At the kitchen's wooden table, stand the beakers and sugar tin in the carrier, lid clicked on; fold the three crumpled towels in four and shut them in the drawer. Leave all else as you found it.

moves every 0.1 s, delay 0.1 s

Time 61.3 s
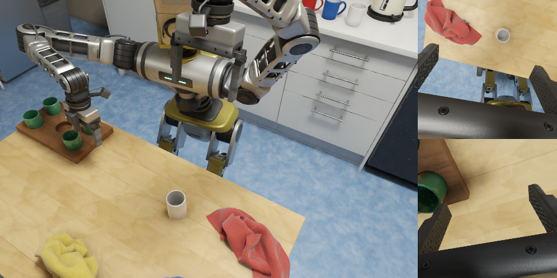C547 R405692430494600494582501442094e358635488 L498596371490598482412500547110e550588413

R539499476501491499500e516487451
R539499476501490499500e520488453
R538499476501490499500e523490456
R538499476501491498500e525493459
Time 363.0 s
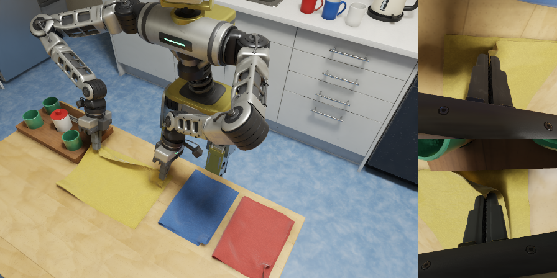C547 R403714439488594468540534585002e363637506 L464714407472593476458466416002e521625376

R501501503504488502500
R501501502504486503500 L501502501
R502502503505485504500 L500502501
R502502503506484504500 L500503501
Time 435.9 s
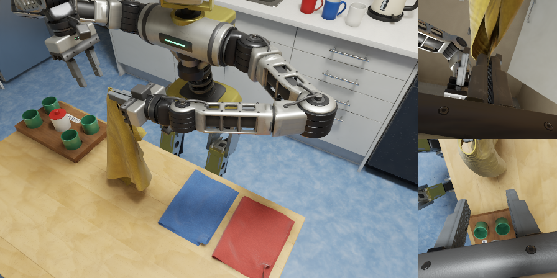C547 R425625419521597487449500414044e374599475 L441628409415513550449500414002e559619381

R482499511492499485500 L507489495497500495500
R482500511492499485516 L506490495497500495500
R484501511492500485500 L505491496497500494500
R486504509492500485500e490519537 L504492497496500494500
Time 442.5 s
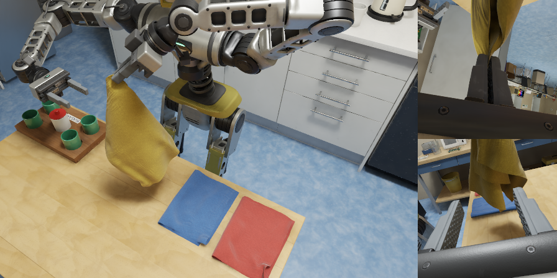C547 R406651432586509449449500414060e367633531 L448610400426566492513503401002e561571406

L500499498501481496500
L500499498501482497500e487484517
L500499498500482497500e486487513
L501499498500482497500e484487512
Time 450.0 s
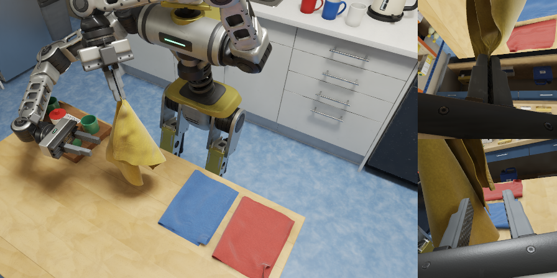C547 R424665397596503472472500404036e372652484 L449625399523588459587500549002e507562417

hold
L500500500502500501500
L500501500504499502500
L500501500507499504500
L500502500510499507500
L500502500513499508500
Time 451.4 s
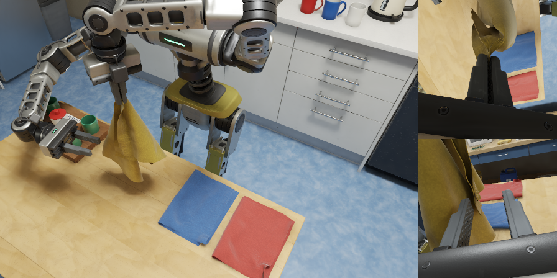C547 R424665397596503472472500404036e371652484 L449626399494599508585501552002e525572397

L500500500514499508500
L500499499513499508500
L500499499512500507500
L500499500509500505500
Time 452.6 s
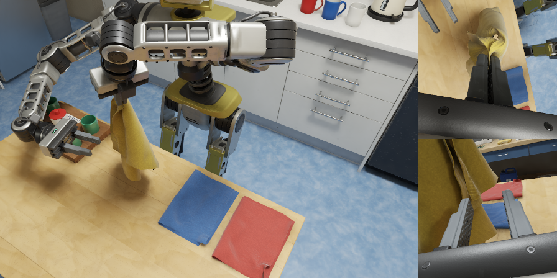C547 R424665397596503472472500404036e371652484 L449625398479591535585499553002e532580389

hold
hold
hold
hold
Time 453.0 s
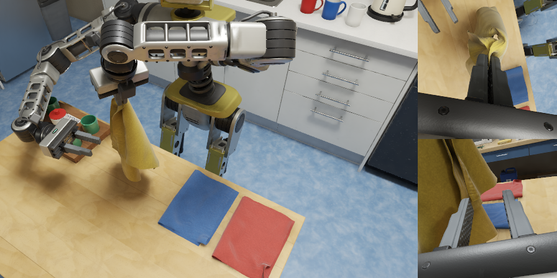C547 R424665397596503472472500404036e372652484 L449625398479591535585499553002e532580389

hold
hold
hold
hold
hold
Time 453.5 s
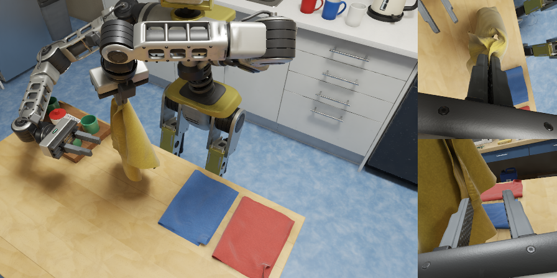C547 R424665397596503472472500404036e372652484 L449625398479591535585499553002e532580389

hold
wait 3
R498496503499501498497 L500495500
R496491506498502495500 L500489500
R494486508496504491500e496503514 L500479501
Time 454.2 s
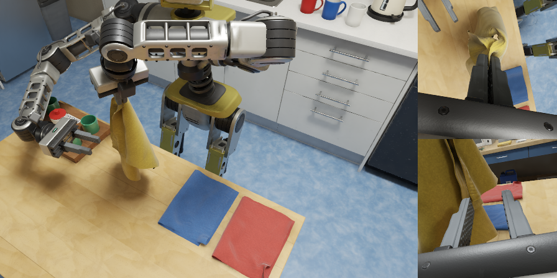C547 R423663398595500470470500405033e371652486 L449623398479591535585499553002e532580390

R494483509495505487500 L500471501
R493480510495506485500 L500467500
R494479511495507485496 L499466500
R497478510494506485500 L499466500e492487511
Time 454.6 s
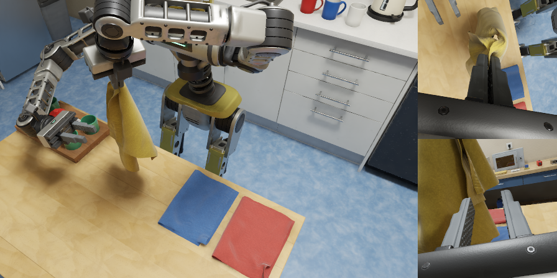C547 R421656402591481463463499407029e370655492 L449611398479591535585499553002e530577392

R500478510493505485500 L500466500
R504478509493505485500 L500467500499500501500
R507479508493505485500 L500467500
R509480507493505485500 L500467500
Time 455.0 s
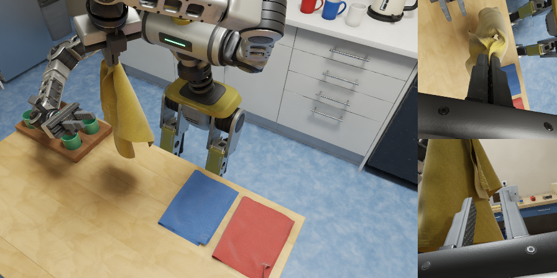C547 R422646406581458459455499411029e372660499 L449597398478591534585501553002e527572397

R509482505493505486500 L500469500
R507485504495503489500 L500477500
R506489504497502493500 L500485500
R504494503 L500493500
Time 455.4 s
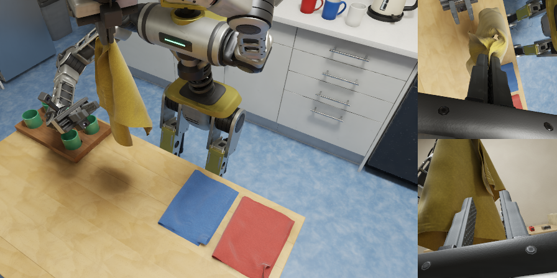C547 R425639408569440460449500414029e376667501 L449585398478591534585501553002e521569401

R501498501499500499500
hold
hold
hold
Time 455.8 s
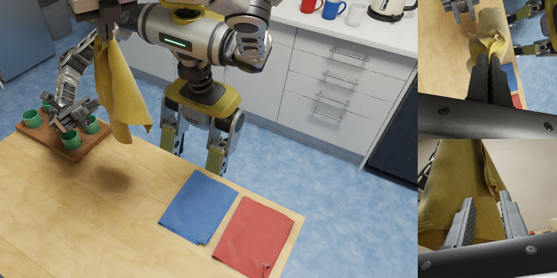C547 R426638408568438460449499414029e377668502 L449584398478591534585501553002e520569401

hold
hold
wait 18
R504497497500500500497
R508493495e499498494
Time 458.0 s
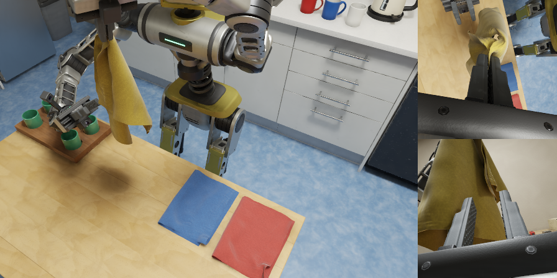C547 R426638408568438460449500414029e377668502 L449584398478591534585501553002e520569401

R512490493
R513488491
R514487491501500500500
R514488491
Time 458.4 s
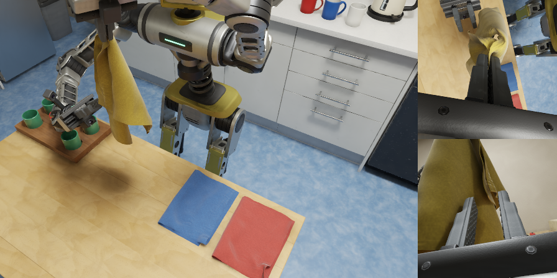C547 R432632404568439460449500414026e377668496 L449584398478591534585501553002e520569401

R512490492
R508492494
R505496497
hold
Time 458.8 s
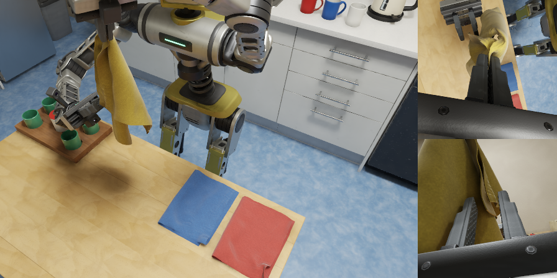C547 R436629401568439460449500414026e378668493 L449584398478591534585501553002e520569401

hold
hold
R499500500500500499474
hold
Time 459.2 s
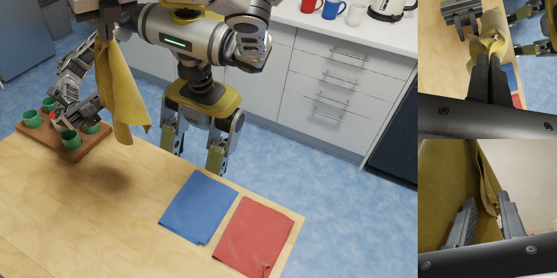C547 R436629402568439460449500414024e378668493 L449584398478591534585501553002e520569401

R500500500
hold
hold
hold
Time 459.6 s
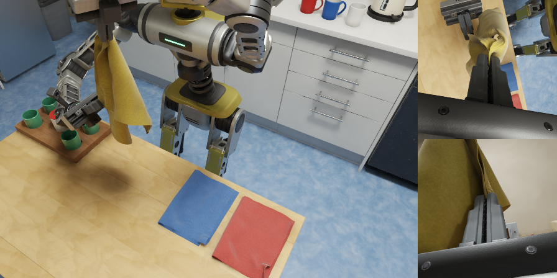C547 R436629402567438460449500414002e379669493 L449584398478591534585501553002e520569401

hold
hold
hold
hold
hold
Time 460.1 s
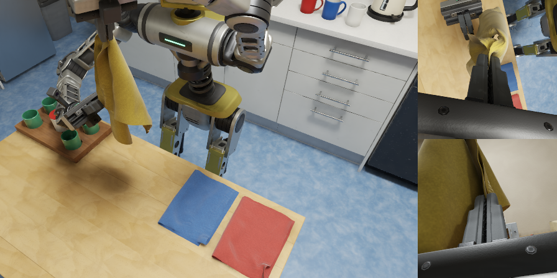C547 R436629402567438460449501414002e379669493 L449584398478591534585501553002e520569401

hold
hold
hold
R499498501501500502500 L500501500
R497496502501500503500 L501503499501500500500
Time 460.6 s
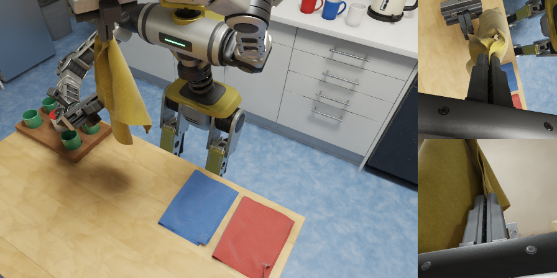C547 R436629402568438460449501414002e379669493 L449584398478591534585501553002e520569401

R495493504503500505500 L502505498502500501500
R494491504504500507500 L503506498503500502500
R492490506506500511500 L504508498503499502500
R491488507507500513500 L505510498504499502500
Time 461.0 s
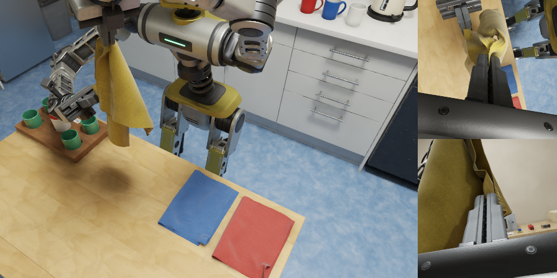C547 R433626403573447457449500414002e374663496 L450586398476590537585500553002e522570400

R490486508507500515500 L504511498505500502500
R489485508508500515500 L504512497504500502500
R488484508509500515500 L504514498503501502500
R489482508508500516500 L503515499
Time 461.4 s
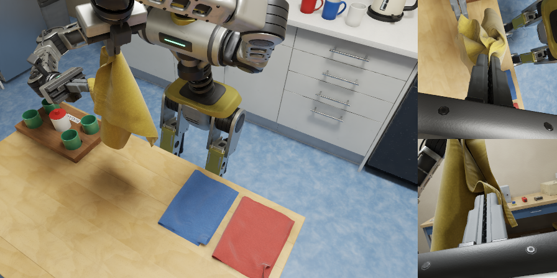C547 R429620407582470451449500414002e366647502 L452591397474587542584500554002e527573396

R490480508508500516500e492459510 L502514499501502501500
R491479507509500515500e495461507 L501514499501502501500
R492478506509500515500e497465504 L502515499501502500500
R492478505509500515500e499467501 L501515499501501500500e502503498
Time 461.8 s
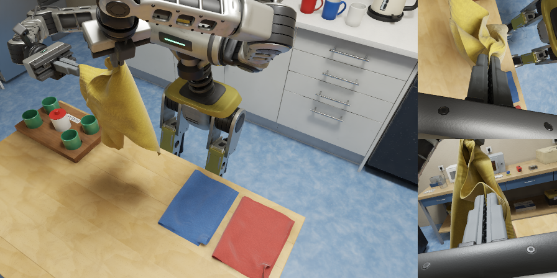C547 R424609410586500449449499414002e362626507 L452599396474586545586500551002e531576392

R493477505509500515500 L500515499501501501500e504506497
R494476506509500515500 L499514500501502501500
R495477505508500516500 L498514501501502501500
R496479504508500516500 L497514502501502501500
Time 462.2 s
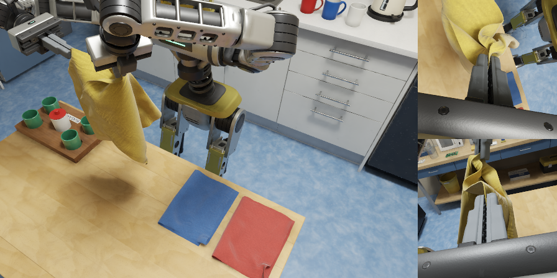C547 R422601413584523450449500414002e362616506 L452604396474585547587500549002e532578391

R499480502509500515500 L496514503501502501500
R502481501509500515500 L495514503502503500500
R504482500508500515500 L495514502502503500500
R504483499508500515500 L495514502501502501500
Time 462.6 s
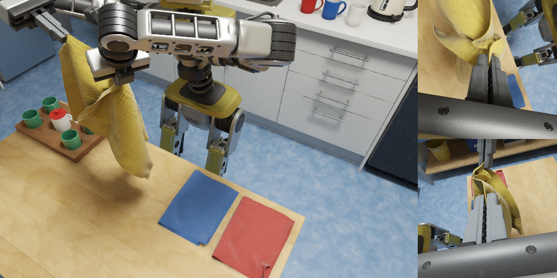C547 R422592414575548455449500414002e365604500 L450611397476583550589499545002e532581389

R504484499508500515500 L496513503501502501500
R504486499508500514500 L496511503
R504488500506500511500 L496509502501501500500
R503490500505500508500 L497508501501502501500
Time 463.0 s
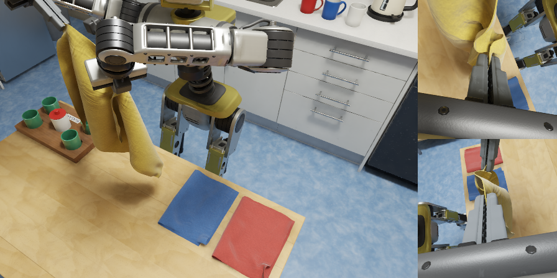C547 R423585413562569463449500414002e373589490 L448617399476582552590499543002e530584387

R502493500503500506500 L498506501
R502495499502500504500 L499504501
R501497500 L499502501
hold
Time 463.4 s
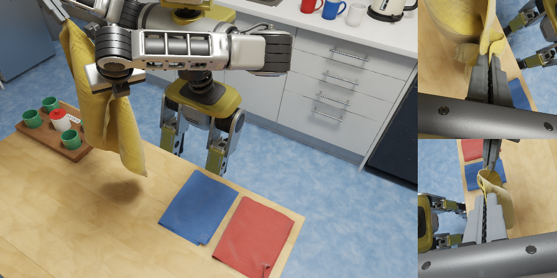C547 R424582413557575466449500414002e376585487 L448618399476582552591500541002e530585386

hold
L500500500500500500531
hold
hold
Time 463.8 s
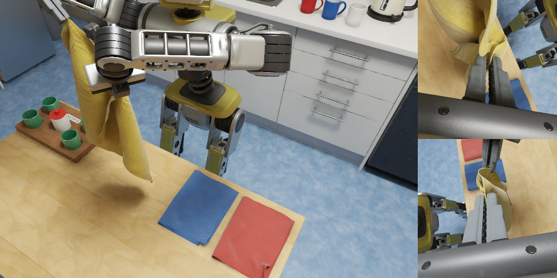C547 R424582413557574466449500414002e376585487 L448619399476582552591500541021e530585386

hold
hold
hold
hold
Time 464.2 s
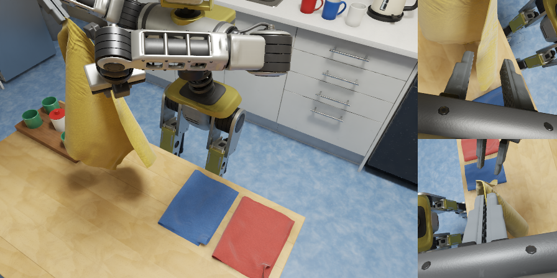C547 R424582413557574466449500414002e376585487 L448619399476582552591500541033e530585386

hold
hold
hold
hold
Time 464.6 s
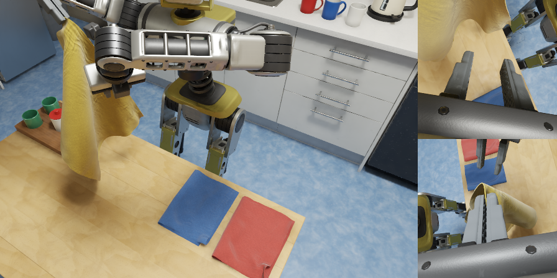C547 R424582413557574466449500414002e376585487 L448619399476582552591500541033e530585386

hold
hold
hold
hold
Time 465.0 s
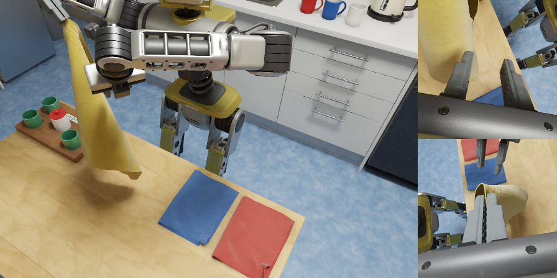C547 R424582413557574466449500414002e376585487 L448619399476582552591500541033e530585386

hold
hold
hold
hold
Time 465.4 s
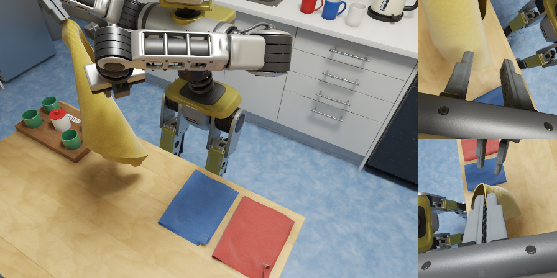C547 R424582413557574466449500414002e376585487 L448619399476582552591500541033e530585386

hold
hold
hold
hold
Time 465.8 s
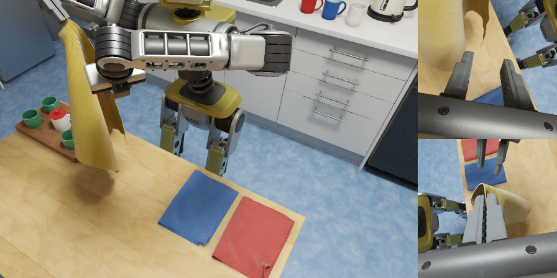C547 R424582413557574466449500414002e376585487 L448619399476582552591500541033e530585386

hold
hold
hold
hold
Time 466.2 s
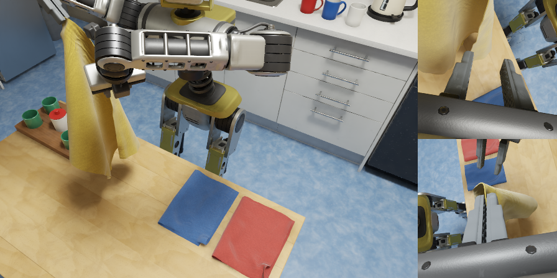C547 R424582413557574466449500414002e376585487 L448619399476582552591500541033e530585386

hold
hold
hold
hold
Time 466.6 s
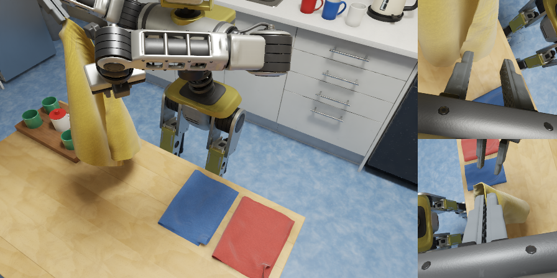C547 R424582413557574466449500414002e376585487 L448619399476582552591500541033e530585386

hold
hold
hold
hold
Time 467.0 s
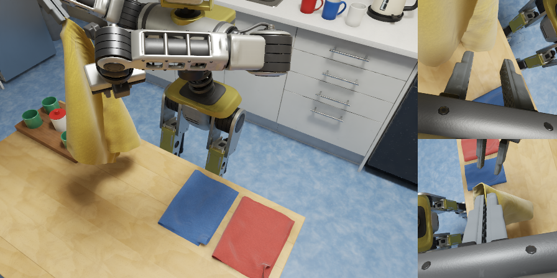C547 R424582413557574466449500414002e376585487 L448619399476582552591500541033e530585386

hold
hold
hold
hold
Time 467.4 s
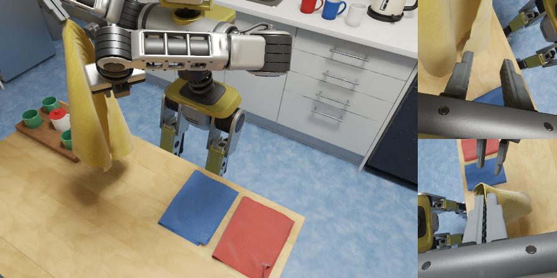C547 R424582413557574466449500414002e376585487 L448619399476582552591500541033e530585386

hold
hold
L502499499
L504497498499501499500
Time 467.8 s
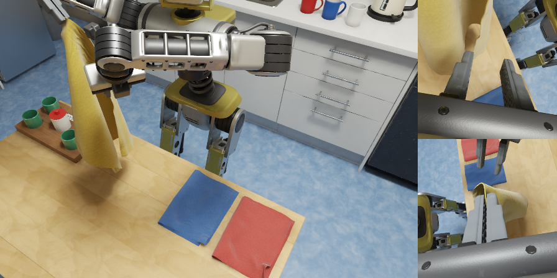C547 R424582413557574466449500414002e376585487 L448618399476582552591500541033e530585386

L506495496499502499500
L507494496498503499503
L508494496498504499500
L509495496497506499500
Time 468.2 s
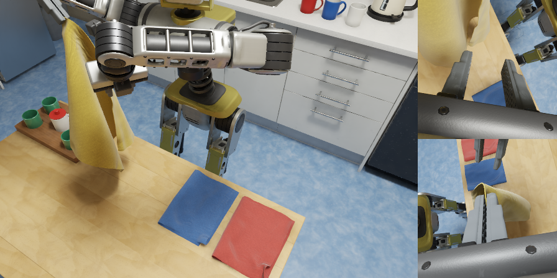C547 R424582413557574466449500414002e376585487 L450616397479583551592500538036e531584387

L510497495496507500500
L509498496496509500500
L509499497495510500500
L510501497494512500500
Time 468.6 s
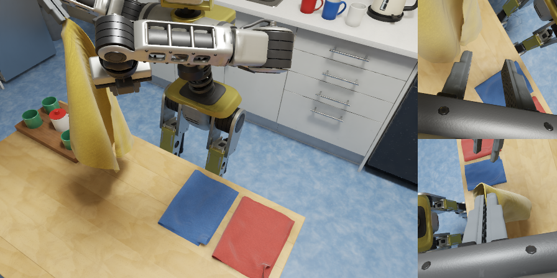C547 R424582413557574466449500414002e376585487 L454615395485586549596501527036e531584387

L511501496494513501500
L512501495494514501500
L512501495493515500500
L513501495493516500500
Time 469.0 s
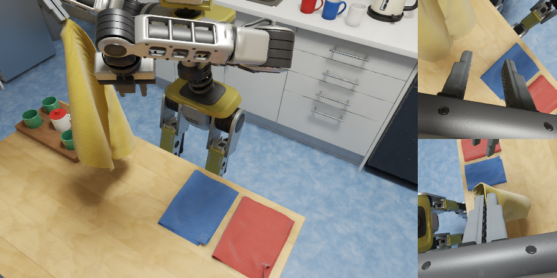C547 R424582413557574466449500414002e376585487 L459615393493590543600504507036e531583387

L513501495492516500500
L513501494492516500500e503495503
L513501494493516500500
L513501494493516500500
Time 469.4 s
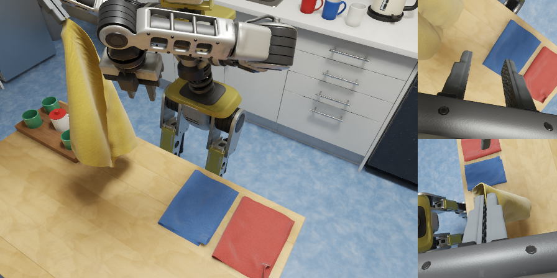C547 R424582413557574466449500414002e376585487 L466616391503595531598504479036e532582388

L513500494492517501500
L512500494492516501500
L511502495492516501500
L510503495493516502500e511496504
